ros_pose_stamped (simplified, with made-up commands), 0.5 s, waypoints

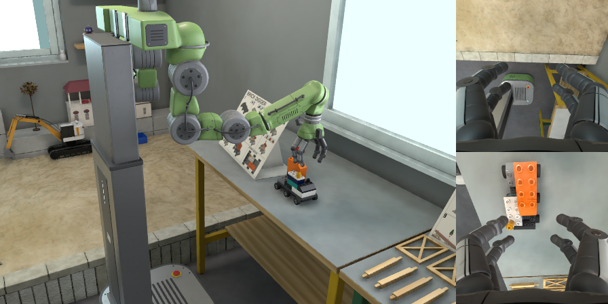R 512 -305 157, 0 1 -100, 100 -3 0, 73, tips 18 -43 146, 18 45 147, -18 39 146, -18 -39 146. L 169 711 205, 0 0 -100, 100 1 0, 72, tips 18 44 147, 18 -44 146, -18 -43 147, -18 43 147. Base. Camera -450 -1380 798, 46 79 -40, 87 -49 2
right_pose: {position: {x: 0.5120, y: -0.3049, z: 0.1566}, orientation: {x: -0.718, y: -0.696, z: -0.005, w: 0.001}}
right_gripper: {position: 0.0725}
right_thumb: {thumb_x: 0.0179, thumb_y: -0.0434, thumb_z: 0.1465}
right_index: {index_x: 0.0184, index_y: 0.0451, index_z: 0.1467}
right_middle: {middle_x: -0.0184, middle_y: 0.0391, middle_z: 0.1461}
right_ring: {ring_x: -0.0184, ring_y: -0.0388, ring_z: 0.1462}
left_pose: {position: {x: 0.1688, y: 0.7110, z: 0.2046}, orientation: {x: 0.702, y: 0.712, z: 0.000, w: 0.001}}
left_gripper: {position: 0.0721}
left_thumb: {thumb_x: 0.0184, thumb_y: 0.0439, thumb_z: 0.1467}
left_index: {index_x: 0.0184, index_y: -0.0442, index_z: 0.1464}
left_middle: {middle_x: -0.0184, middle_y: -0.0434, middle_z: 0.1468}
left_ring: {ring_x: -0.0184, ring_y: 0.0434, ring_z: 0.1468}
base: {forward: 0.0000, left: 0.0000, turn_left: 0.000}

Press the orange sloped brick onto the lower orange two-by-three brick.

right_pose: {position: {x: 0.5712, y: -0.3956, z: 0.1569}, orientation: {x: -0.718, y: -0.696, z: -0.003, w: 0.001}}
right_gripper: {position: 0.0896}
right_thumb: {thumb_x: 0.0179, thumb_y: -0.0529, thumb_z: 0.1463}
right_index: {index_x: 0.0184, index_y: 0.0527, index_z: 0.1468}
right_middle: {middle_x: -0.0184, middle_y: 0.0531, middle_z: 0.1469}
right_ring: {ring_x: -0.0184, ring_y: -0.0527, ring_z: 0.1467}
left_pose: {position: {x: 0.1693, y: 0.7106, z: 0.2047}, orientation: {x: 0.702, y: 0.712, z: 0.000, w: 0.001}}
left_gripper: {position: 0.0718}
left_thumb: {thumb_x: 0.0184, thumb_y: 0.0437, thumb_z: 0.1467}
left_index: {index_x: 0.0184, index_y: -0.0440, index_z: 0.1464}
left_middle: {middle_x: -0.0184, middle_y: -0.0437, middle_z: 0.1468}
left_ring: {ring_x: -0.0184, ring_y: 0.0437, ring_z: 0.1468}
